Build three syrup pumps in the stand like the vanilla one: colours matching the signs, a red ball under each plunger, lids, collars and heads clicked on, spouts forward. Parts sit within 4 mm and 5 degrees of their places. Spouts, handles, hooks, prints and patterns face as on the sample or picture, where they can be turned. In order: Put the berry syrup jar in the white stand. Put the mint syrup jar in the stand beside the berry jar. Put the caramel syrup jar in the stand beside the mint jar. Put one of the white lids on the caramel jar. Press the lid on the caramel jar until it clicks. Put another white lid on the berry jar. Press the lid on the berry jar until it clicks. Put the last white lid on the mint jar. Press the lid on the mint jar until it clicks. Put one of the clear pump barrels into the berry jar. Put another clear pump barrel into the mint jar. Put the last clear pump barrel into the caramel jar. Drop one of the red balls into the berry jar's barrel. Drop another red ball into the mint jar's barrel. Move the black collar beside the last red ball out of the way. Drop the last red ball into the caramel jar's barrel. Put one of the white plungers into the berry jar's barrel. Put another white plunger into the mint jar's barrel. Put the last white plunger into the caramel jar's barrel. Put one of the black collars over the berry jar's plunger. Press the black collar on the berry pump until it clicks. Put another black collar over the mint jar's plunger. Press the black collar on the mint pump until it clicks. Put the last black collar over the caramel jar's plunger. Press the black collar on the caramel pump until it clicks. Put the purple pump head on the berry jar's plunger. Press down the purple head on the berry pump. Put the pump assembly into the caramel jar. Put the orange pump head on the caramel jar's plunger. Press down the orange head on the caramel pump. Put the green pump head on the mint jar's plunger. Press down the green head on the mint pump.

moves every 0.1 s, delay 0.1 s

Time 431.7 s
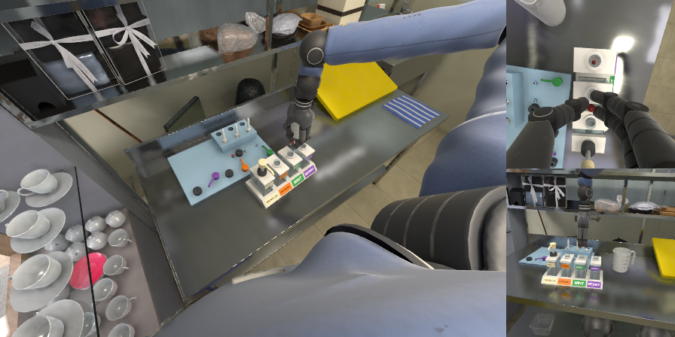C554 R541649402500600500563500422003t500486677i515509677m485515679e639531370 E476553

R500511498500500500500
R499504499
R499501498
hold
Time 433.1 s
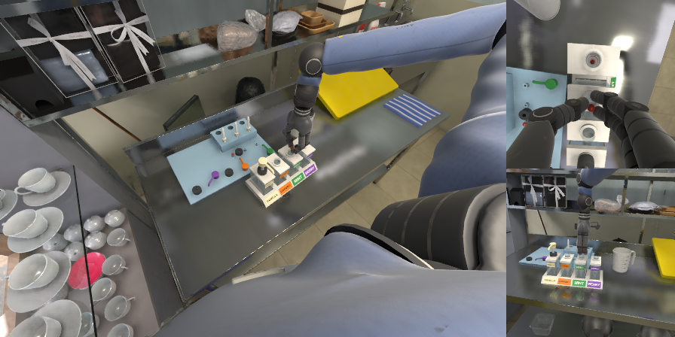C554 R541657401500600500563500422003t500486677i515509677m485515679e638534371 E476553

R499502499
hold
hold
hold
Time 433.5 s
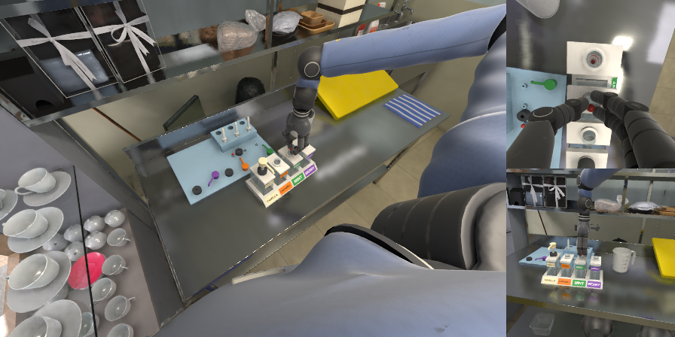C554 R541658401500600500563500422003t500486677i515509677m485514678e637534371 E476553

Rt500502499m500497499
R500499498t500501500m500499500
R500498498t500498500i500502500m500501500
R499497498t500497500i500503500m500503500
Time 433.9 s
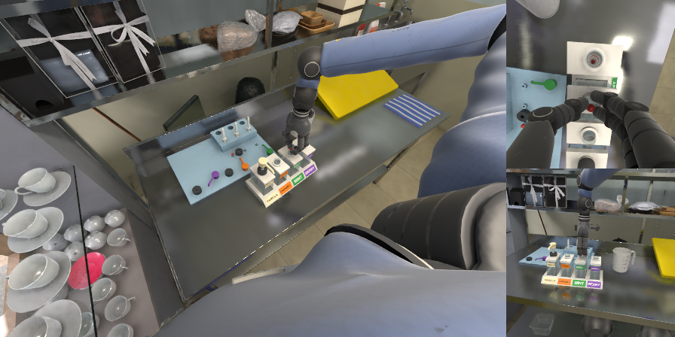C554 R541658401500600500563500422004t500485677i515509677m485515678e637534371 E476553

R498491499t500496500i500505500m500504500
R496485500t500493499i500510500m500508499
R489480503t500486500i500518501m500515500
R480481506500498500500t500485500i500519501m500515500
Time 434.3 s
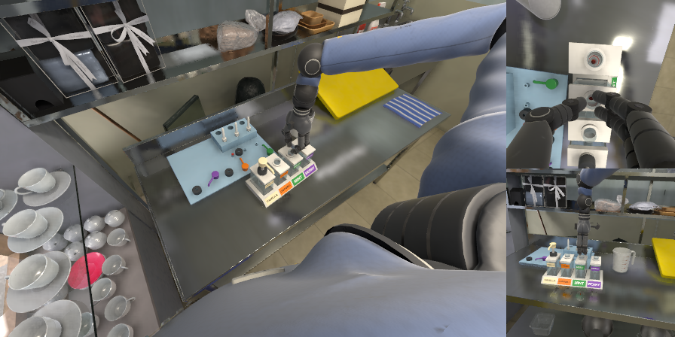C554 R541656401500600500563500422013t500481677i515513677m485519678e638533371 E476553

R466487512500494500500t500489500m500510500
R454495517500489500500e458488528
R447502520500485499500i500503500
R446506520501483500500
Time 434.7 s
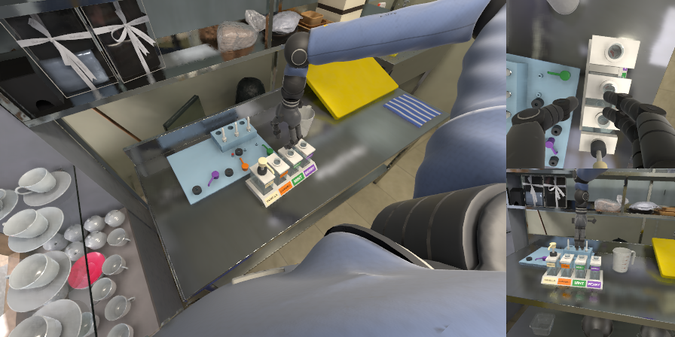C554 R528651406500600500569500427043t500466677i515532678m485533678e625529379 E476553

R447509519501483500500
R449511519501483501500
R449513519501482501500e448503522
R450517519501482501500e447505520
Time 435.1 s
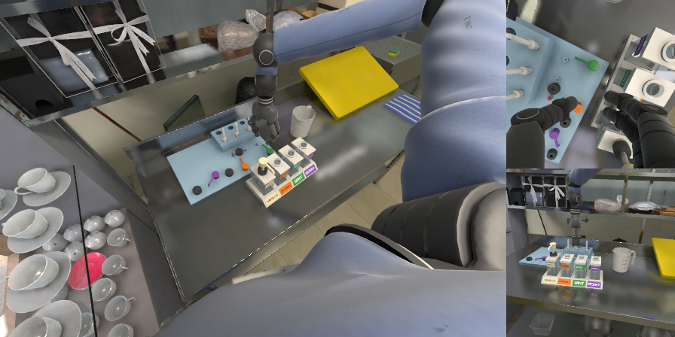C554 R507655415501600500584499446045t500466677i515533678m485533678e603528390 E476553

R452521518501483500500
R456527516501483500500
R465533513501485501500
R474536510501487501500
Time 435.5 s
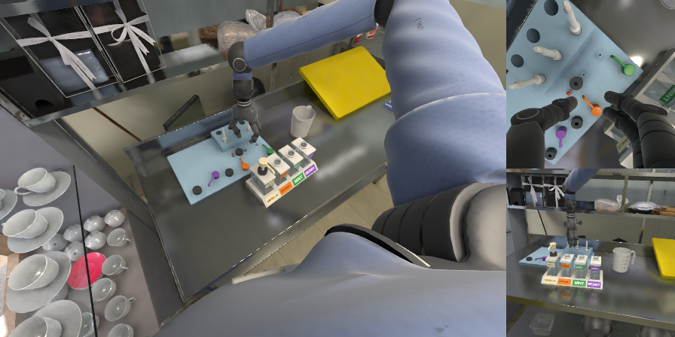C554 R487664423501600500595499469045t500466677i515533678m485533678e581530398 E476553

R485538506501491501500
R492536502501494501500e485521504
R498527499
R500515499
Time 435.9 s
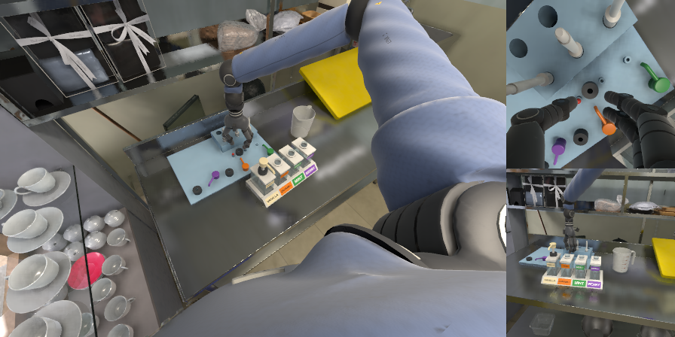C554 R479679426500600500599500483045t500466677i515533678m485533678e570538401 E476553

R500505499
R500502498
hold
hold
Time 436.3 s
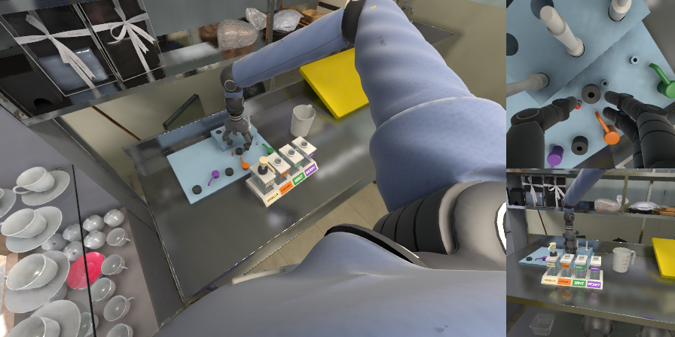C554 R479683426500600500599500484045t500466677i515533678m485533678e569540401 E476553

hold
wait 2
R500503499
R500509499
R499516499
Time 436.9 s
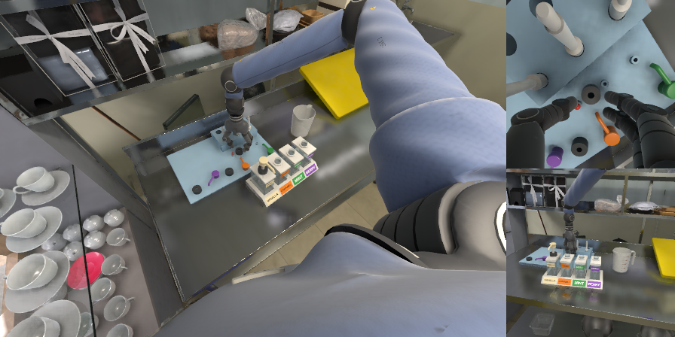C554 R479684426500600500599500484045t500466677i515533678m485533678e569540401 E476553

R499519500
R499516499
R500510498
R499503498
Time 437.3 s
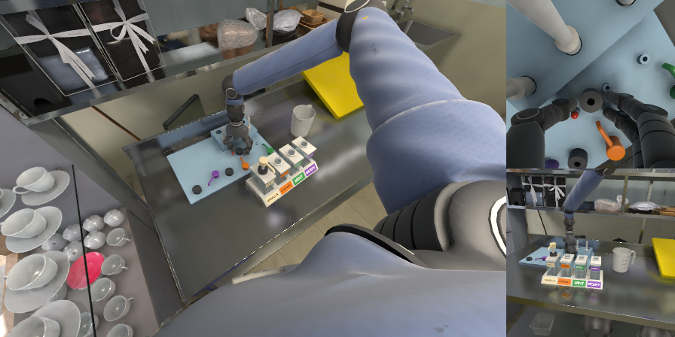C554 R479692426500600500599500484045t500466677i515533678m485533678e567545402 E476553

R499502498500500500500
hold
hold
Rt500505500i500497501m500496500
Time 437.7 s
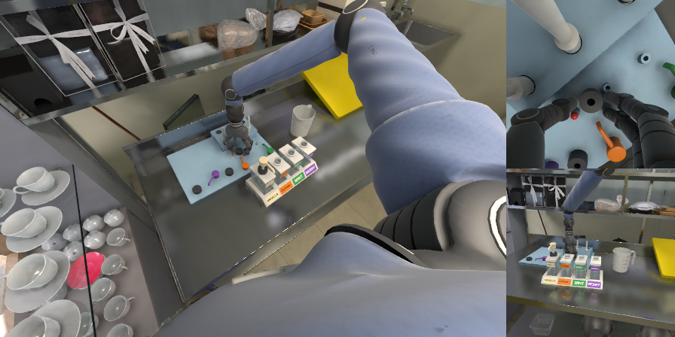C554 R479692426501600501599500484045t500466677i515533678m485533678e566546402 E476553

Rt500506500i500496501m500495500
Rt500506500m500495500
Rt500506500i500495500m500495500
Rt500506500i500495500m500495500
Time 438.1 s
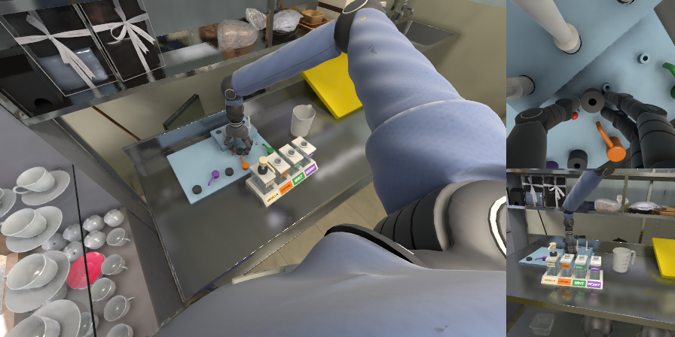C554 R479692426501600501599499483036t500472677i515532678m485528678e566546402 E476553

Rt500501499i500499500m500495500
Rt500503499i500498500m500499500
Rt500506498i500496499m500497499
Rt500509497i500493499m500496498
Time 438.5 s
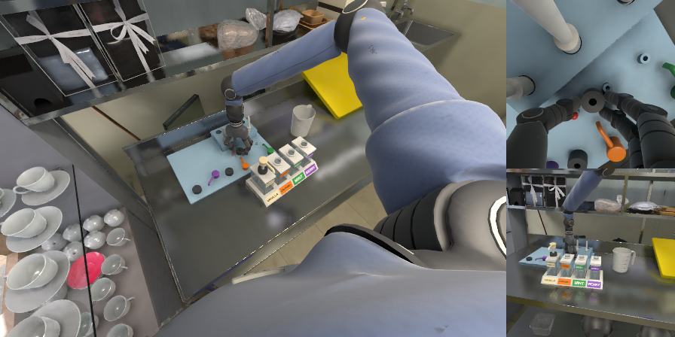C554 R479692426501600501599499483034t500473677i515532678m485526679e566546402 E476553

Rt500509497m500494498
Ri500492499
Ri500493499
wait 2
R499498499
R500493499
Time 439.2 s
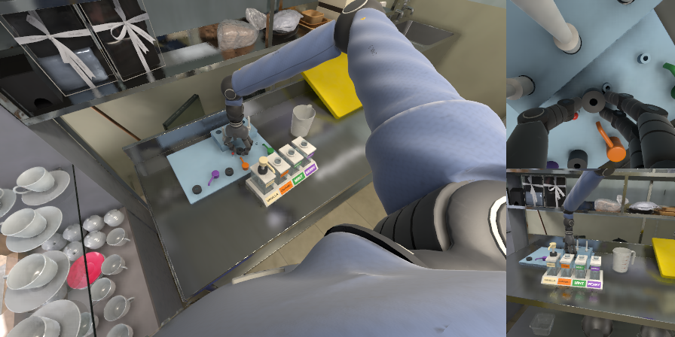C554 R479692426501600501599499483032t500475676i515532677m485526678e566546402 E476553

R502484498
R506476496
R514474493t500505499i500494499m500496499
R522480490
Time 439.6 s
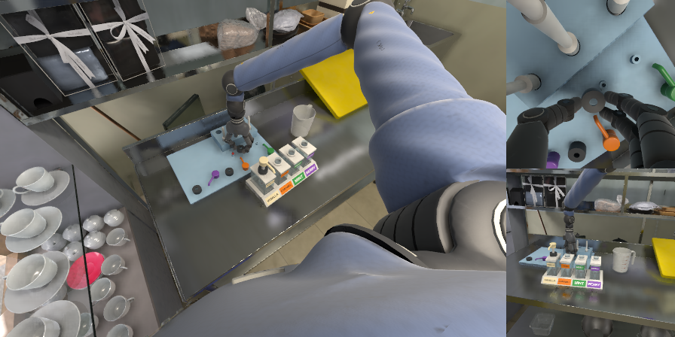C554 R481685425500600501599500484032t500475676i515532678m485526678e570543401 E476553

R528488489e527492494
R530497488i500495499e527496494
R528505489e527507494
R524512490e527522495
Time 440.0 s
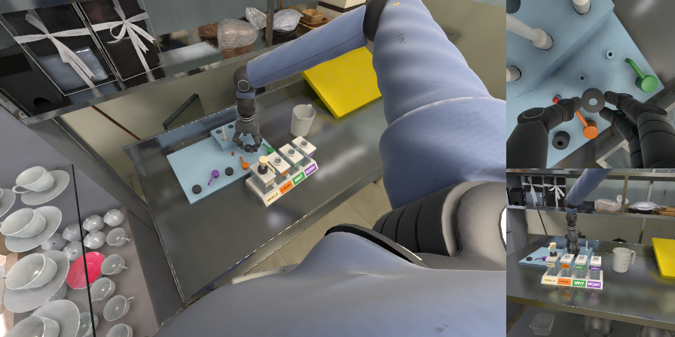C554 R492682422500600501599500484032t500474677i515531678m485526678e581538399 E476553

R517519493e518527496
R509520496
R503518497
R500508499
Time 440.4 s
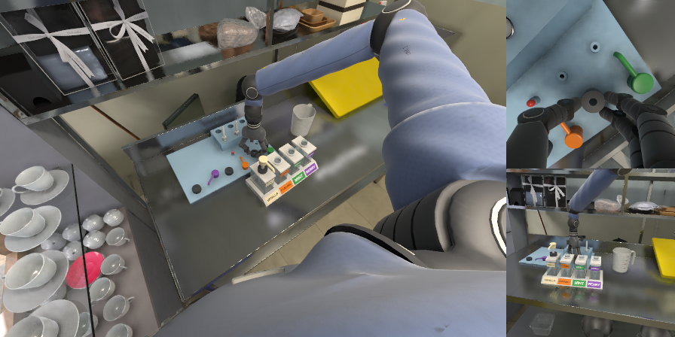C554 R498689419500600500599500484032t500474677i515531678m485526678e588545397 E476553

hold
hold
hold
hold
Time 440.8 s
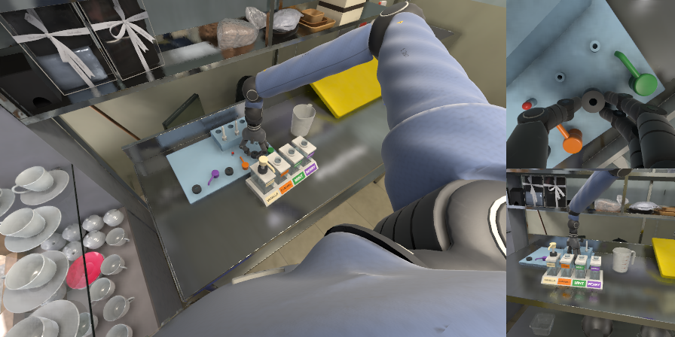C554 R498691419500600500599500484032t500474677i515531678m485526678e588547397 E476553

Rt500504499i500496499m500497499
Rt500501500i500499500m500499500
Rt500499500i500501500m500501500
Rt500498500i500502500m500502500
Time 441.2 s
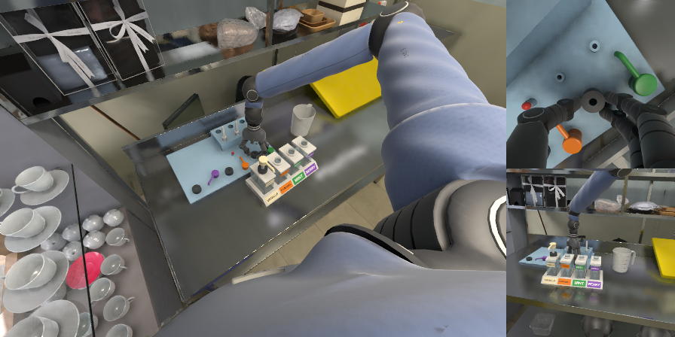C554 R498691419500600500599500484033t500474677i515532678m485526678e588547397 E476553

Rt500497500i500504500m500504500
Rt500496500i500505500m500505500
Rt500492500i500506500m500507500
Ri500502500
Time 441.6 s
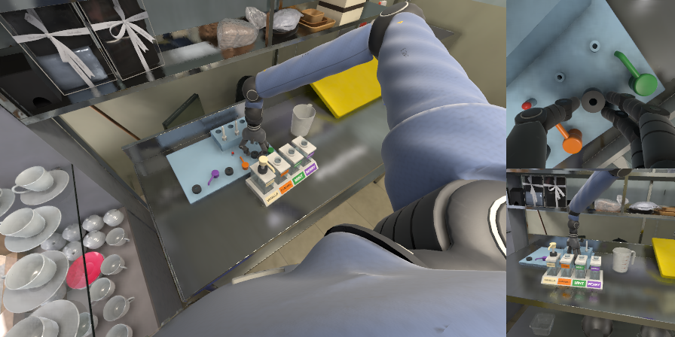C554 R498691419500600500599500484042t500469677i515536678m485531678e588547397 E476553

Ri500499500
Ri500497500
hold
hold
R499492499t500506499i500495500m500495500e499495501
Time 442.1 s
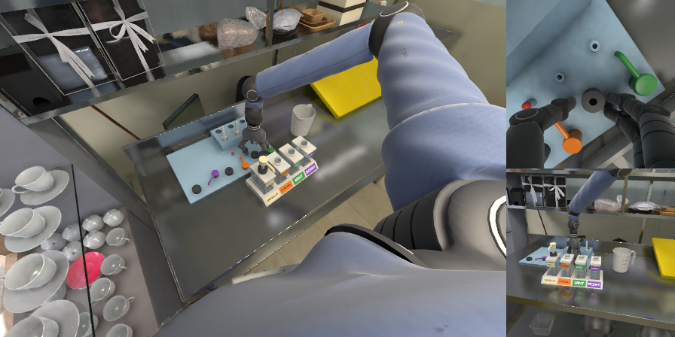C554 R498691419500600500599500484049t500464677i515536678m485535678e588547397 E476553

R499484499
R495473499t500506500i500495500m500495500
R491468499t500504500i500495500m500495500
R478463503500496500500t500503500i500495500m500496500
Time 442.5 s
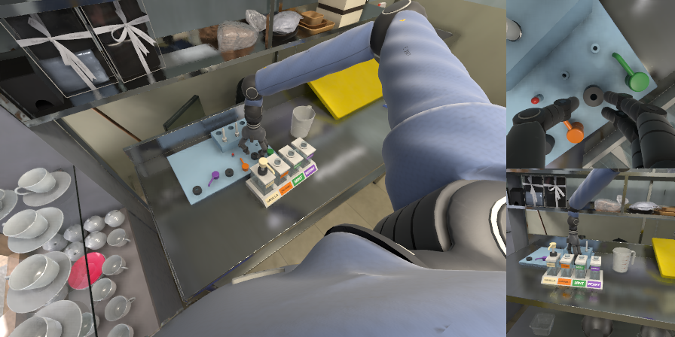C554 R497686419500600500599500484038t500470677i515531678m485530678e589546397 E476553

R467468503500493500500t500503499i500498499
R457476505500490499500t500501500i500498500e462485508
R454484506500489499500
R458494506500490500500
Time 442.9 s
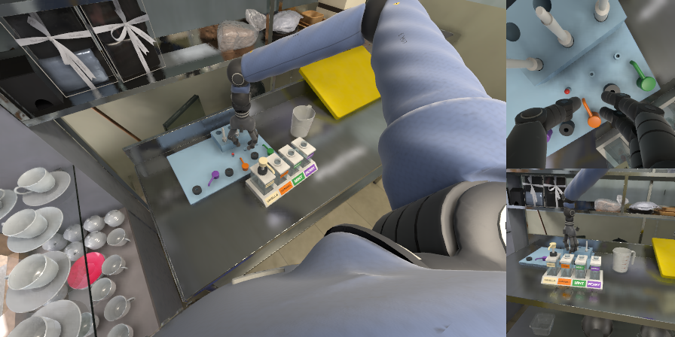C554 R483674422500600500600500495032t500472676i515527678m485527678e580537399 E476553

R468504504500493500500
R481517501500495500500
R490523500
R496520499
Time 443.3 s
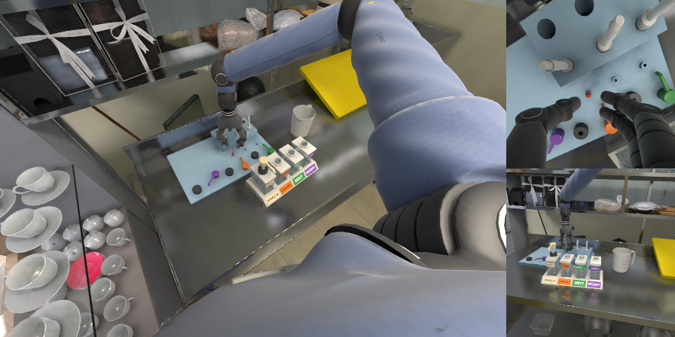C554 R472677423501600500600499504032t500472677i515526678m485527678e566538401 E476553

R499513499
R499505499
hold
hold
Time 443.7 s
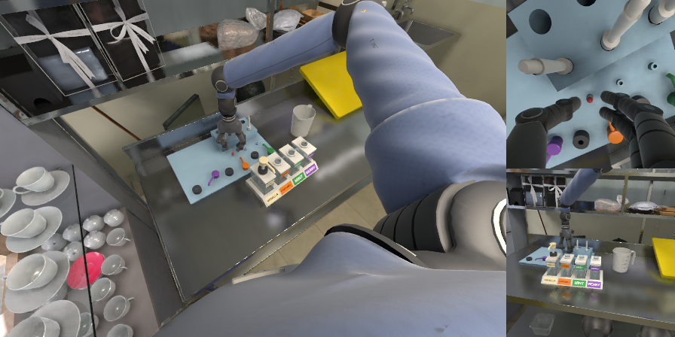C554 R471682423500600500600500504032t500472677i515526678m485527678e564542402 E476553

R500499499
hold
hold
hold
R500504498t500505500i500495500m500495500
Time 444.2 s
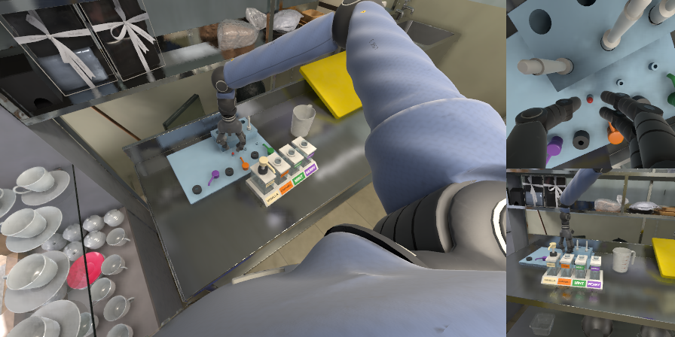C554 R471683423500600500600500504032t500472677i515526678m485527678e564542402 E476553

R500509499
R500514499t500505500m500495500
R499515499t500505500i500495500m500495500
R499513498t500505500i500495500m500495500
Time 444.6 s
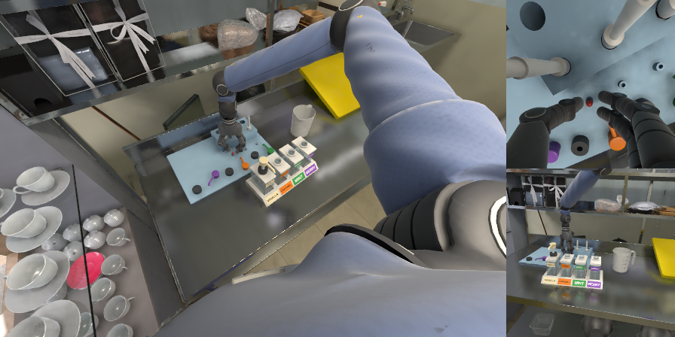C554 R471687424500600500600500504022t500477677i515522678m485522678e563545402 E476553

R499508498t500505500m500495500
R500504499t500505500i500495500m500495500
R500501499t500505500i500495500m500495500
R500500499t500505500m500495500
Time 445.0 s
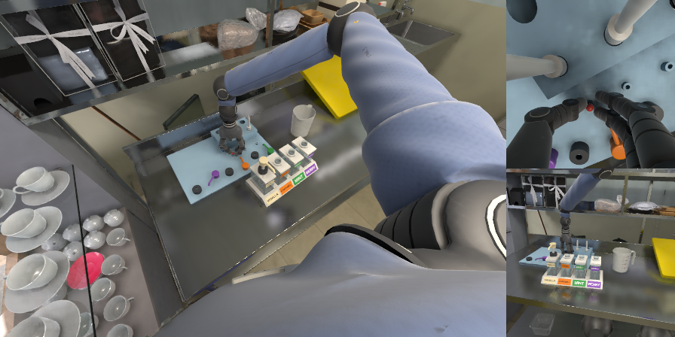C554 R471691423500600500600500504011t500483677i515516678m485516678e562548402 E476553

Rt500499500i500495500m500498500
R500500499t500499500i500495500m500500499
Ri500495500
Ri500495500
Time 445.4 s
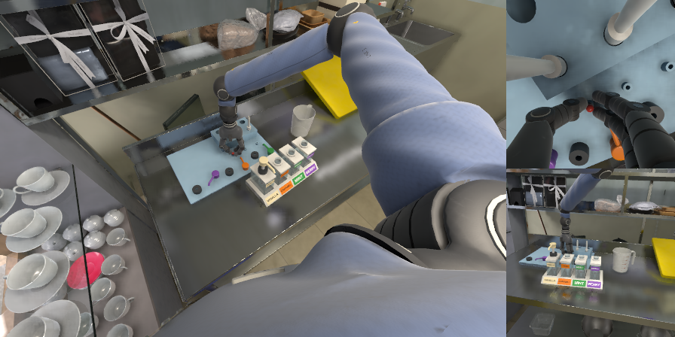C554 R471691424500600500600500504007t500483677i515511678m485514678e562548402 E476553

Rt500504498i500499499m500497499
hold
R499496498t500504499m500497500
R500492498m500497500
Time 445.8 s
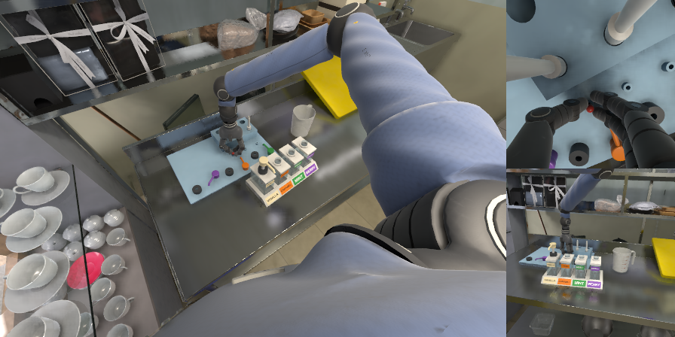C554 R471691423500600500600500504005t500484676i515508677m485514678e562548402 E476553

R500483498m500496499
R503474497
R510464491500503500500
R520459485500507500500e528478495
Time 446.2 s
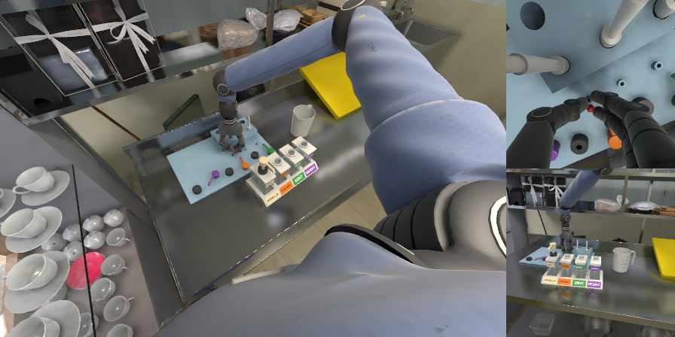C554 R472684423500600500600500504005t500485677i515509677m485515678e564545402 E476553

R527461480500512500500e535480493
R530466478500516500500e536486492
R532470477499519500500e540490490
R533472477499519500500e538492489
